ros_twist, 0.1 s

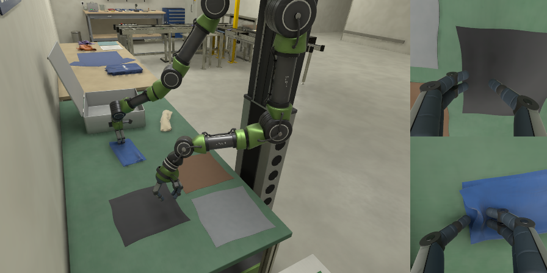R 507 -500 17, 0 4 -100, -5 100 4, 27, tips 0 -23 144, 12 21 146, -12 21 146. L 431 99 71, 0 0 -100, 100 -2 0, 34, tips 0 26 145, 12 -25 146, -12 -25 147. Base. Camera 682 833 817, -42 -75 -51, -88 46 4

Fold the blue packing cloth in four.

right_twist: {linear: {x: 0.001, y: 0.007, z: -0.006}, angular: {x: 0.00, y: 0.00, z: 0.00}}
right_gripper: {position: 0.000}
right_thumb: {thumb_x: 0.000, thumb_y: 0.068, thumb_z: -0.034}
right_index: {index_x: 0.000, index_y: -0.048, index_z: -0.016}
right_middle: {middle_x: 0.000, middle_y: -0.048, middle_z: -0.016}
left_twist: {linear: {x: 0.000, y: 0.000, z: 0.000}, angular: {x: 0.00, y: 0.00, z: 0.00}}
left_gripper: {position: 0.035}
left_thumb: {thumb_x: 0.000, thumb_y: 0.000, thumb_z: 0.000}
left_index: {index_x: 0.000, index_y: 0.000, index_z: 0.000}
left_middle: {middle_x: 0.000, middle_y: 0.000, middle_z: 0.000}
cmd_vel: {linear: {x: 0.000, y: 0.000}, angular: {z: 0.00}}
